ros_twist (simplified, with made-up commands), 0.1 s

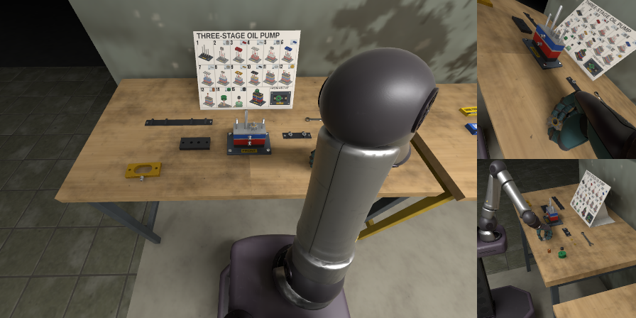R 384 -120 16, -4 8 -100, 85 53 0, 21, tips 15 30 123, 21 65 125, 4 67 125, -12 62 122, -28 64 109. Camera 14 155 594, 57 1 -82, 2 -100 0

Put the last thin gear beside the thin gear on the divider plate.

twist: {linear: {x: -0.001, y: 0.001, z: 0.100}, angular: {x: 0.00, y: 0.00, z: 0.00}}
gripper: {position: 0.006}
thumb: {thumb_x: -0.005, thumb_y: -0.015, thumb_z: 0.010}
index: {index_x: 0.000, index_y: 0.000, index_z: 0.000}
middle: {middle_x: -0.006, middle_y: 0.011, middle_z: 0.008}
ring: {ring_x: 0.000, ring_y: 0.000, ring_z: 0.000}
little: {little_x: 0.000, little_y: 0.000, little_z: 0.000}
